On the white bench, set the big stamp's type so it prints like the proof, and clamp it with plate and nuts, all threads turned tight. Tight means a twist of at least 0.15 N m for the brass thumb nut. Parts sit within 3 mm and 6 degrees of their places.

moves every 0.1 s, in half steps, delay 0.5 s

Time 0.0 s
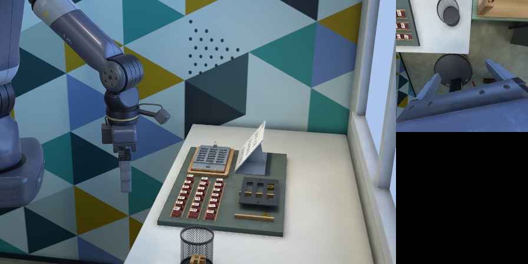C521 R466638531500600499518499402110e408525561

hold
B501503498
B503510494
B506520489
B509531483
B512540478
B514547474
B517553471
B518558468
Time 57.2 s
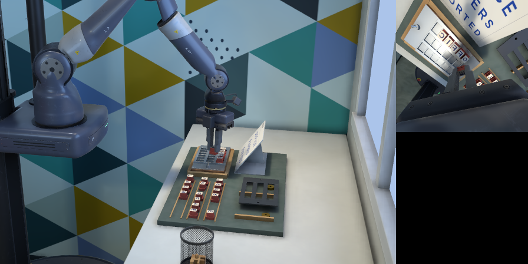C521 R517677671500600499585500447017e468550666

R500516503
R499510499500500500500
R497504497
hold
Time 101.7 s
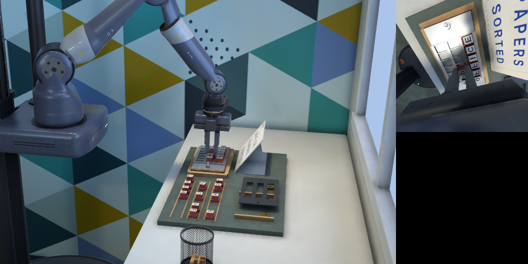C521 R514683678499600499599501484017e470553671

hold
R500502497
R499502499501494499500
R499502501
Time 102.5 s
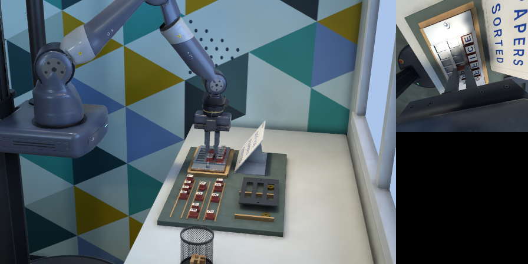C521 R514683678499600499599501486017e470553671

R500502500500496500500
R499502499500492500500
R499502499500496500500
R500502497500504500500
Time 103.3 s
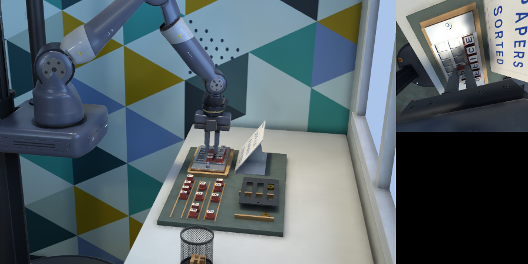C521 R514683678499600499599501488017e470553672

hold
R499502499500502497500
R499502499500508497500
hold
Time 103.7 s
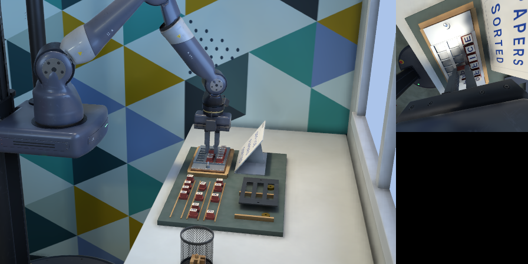C521 R514683678499600499599501485017e470553671

R497502497500498500500
R496502499500492500500
R496502501
R497502503500500500500
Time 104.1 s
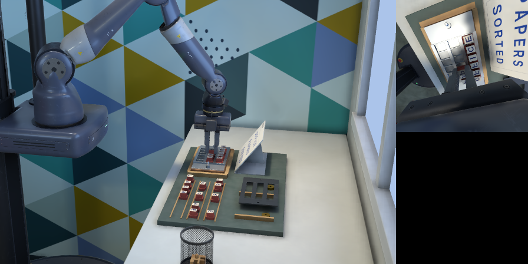C521 R514683678500600499599500486017e470553671

R499502501500506500500
R500502500500506500500
hold
hold
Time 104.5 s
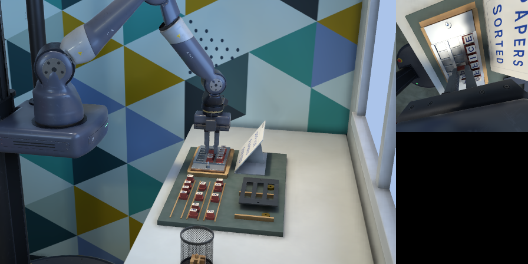C521 R514683678500600499599500488017e470553671

hold
R499498499500498500500
R499496499500496500500
R499494499
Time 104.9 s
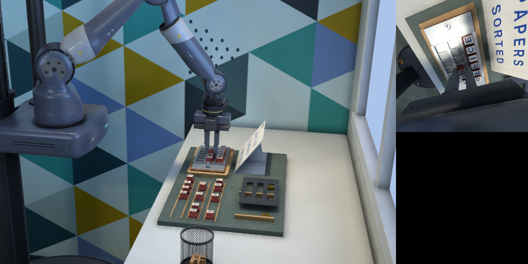C521 R514683679500600498599500485017e470553672

R499494499
hold
R499496499
hold
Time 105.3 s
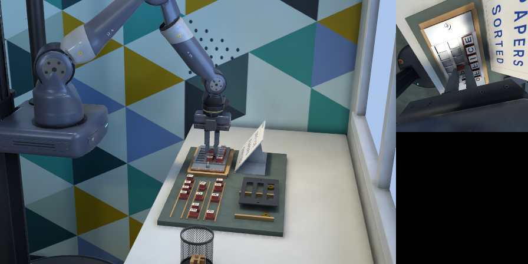C521 R514683679500600498599500486017e470553672

hold
hold
hold
hold
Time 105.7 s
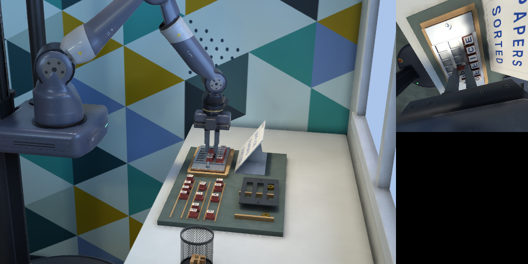C521 R514683679500600498599500486017e470553672

R499500499
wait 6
R500486497
R501474490
R511480463
R525492432
R537498405
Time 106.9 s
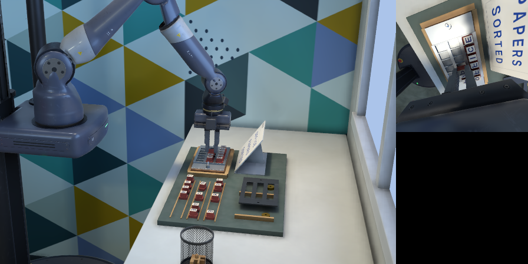C521 R514682679500600498599500486017e469553672

R543500391
R544504384497500500500
R543510388
R532528413
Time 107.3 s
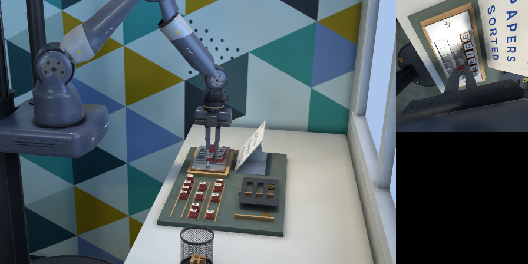C521 R515679675500600498599500486017e468551669

R518546447
R508546474
R501536493
R499520501
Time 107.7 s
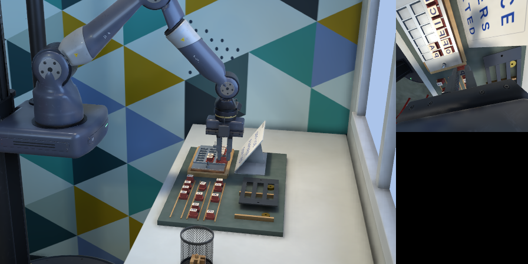C521 R525679653499600498599501486017e472555656

R499508501
hold
R497500500
hold
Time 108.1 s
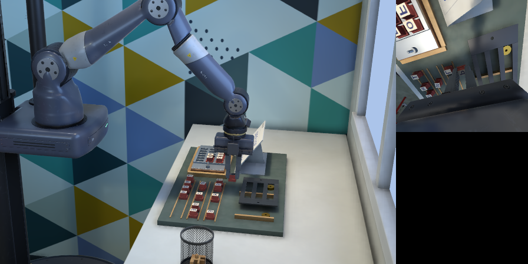C521 R530688639499600497599501486017e477564648

hold
hold
hold
R499500499
R499502499
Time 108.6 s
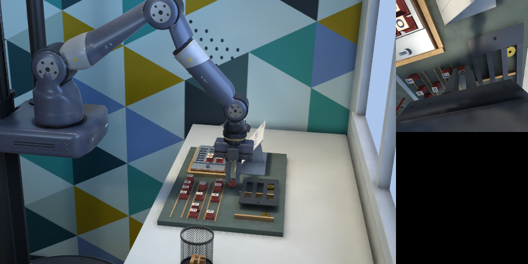C521 R530691639499600497599500486017e478566648

R497504500
R497504500
hold
R499502499
hold
R499498499
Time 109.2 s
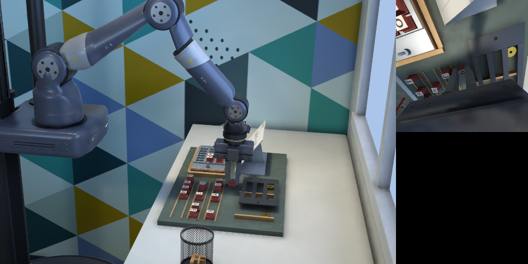C521 R530691639499600497599500486017e478566648

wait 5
R499498501500500500510
R499498501500500500507
hold
hold
hold
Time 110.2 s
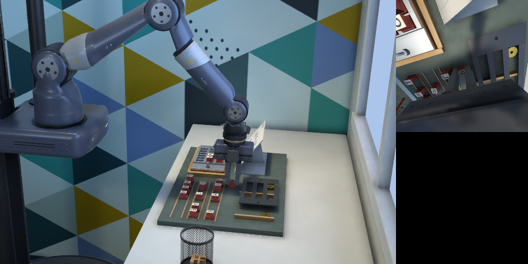C521 R530692639499600497599500486017e479567648

R499486499
R499468499
R497448500
R497436500503500500500
R499462501504500499500
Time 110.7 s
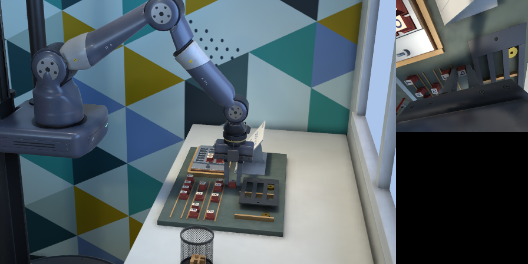C521 R530692639499600497599500486024e479567648

R501498501504500499500
R500522503
R499524501503500500500
R499518501
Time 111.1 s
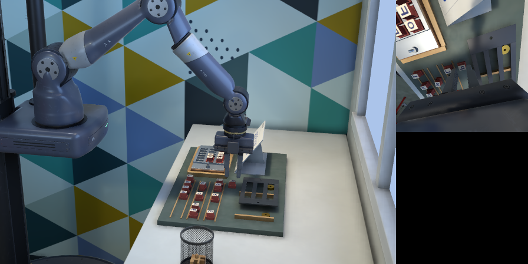C521 R530684639499600497599500486024e476562648

R499512499
R499506499
R499502499
hold
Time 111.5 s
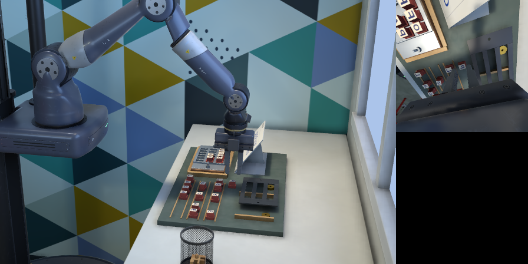C521 R530684640500600500599500486024e475561648

R497500500
R497500500
hold
hold
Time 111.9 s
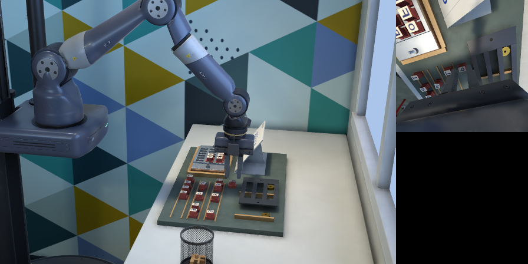C521 R530686640500600501599500486024e477563647

R497508497
R496516496
R497520497
R499518499
R499512499
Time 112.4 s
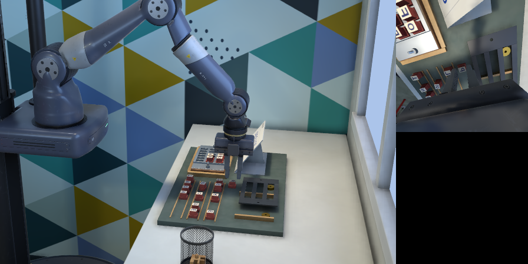C521 R530687640500600501599500486024e477563647

R499506499
hold
hold
R499498501500500500488
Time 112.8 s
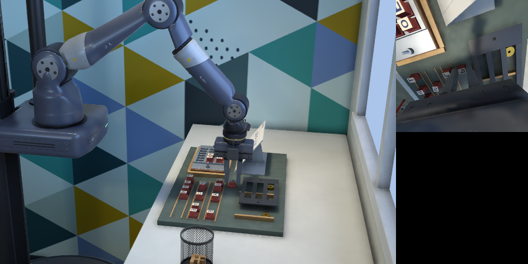C521 R530690639500600501599500486024e478565647

hold
hold
hold
hold
hold
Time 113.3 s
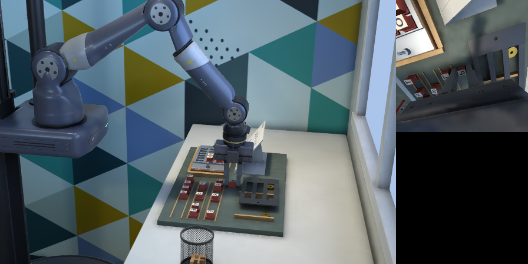C521 R530692639500600501599500486024e479567647

R499482499
R496464501
R492440514
R485428536
R471444570
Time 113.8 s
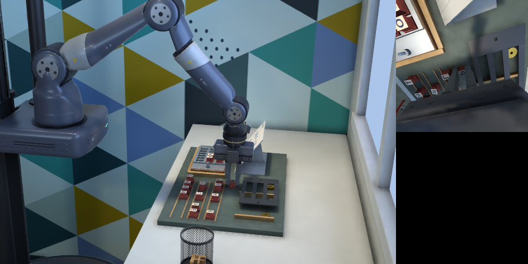C521 R530692639500600501599500486017e479567647

R459472597
R454488609
R454494609
R459502597
